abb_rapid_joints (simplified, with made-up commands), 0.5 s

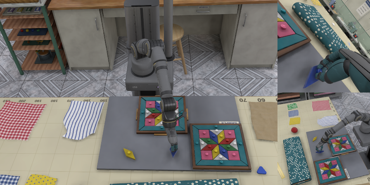R joints -27 48 -15 68 5 28 11, 650 181 61, 0 0 -100, 99 11 0, 8, tips 13 28 105, 21 49 106, 6 48 106. Torso joints 540. Base. Camera 1477 152 1270, -70 -9 -71, -6 100 -7
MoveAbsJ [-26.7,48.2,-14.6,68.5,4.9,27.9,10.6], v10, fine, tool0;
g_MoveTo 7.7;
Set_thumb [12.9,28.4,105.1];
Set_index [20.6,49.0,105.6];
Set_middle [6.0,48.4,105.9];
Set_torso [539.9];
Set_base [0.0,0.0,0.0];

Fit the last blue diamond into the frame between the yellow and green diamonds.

MoveAbsJ [-14.4,23.3,1.6,103.6,8.3,16.4,-12.6], v300, fine, tool0;
g_MoveTo 0.0;
Set_thumb [13.5,33.6,103.9];
Set_index [20.1,47.2,105.1];
Set_middle [5.7,45.7,104.9];
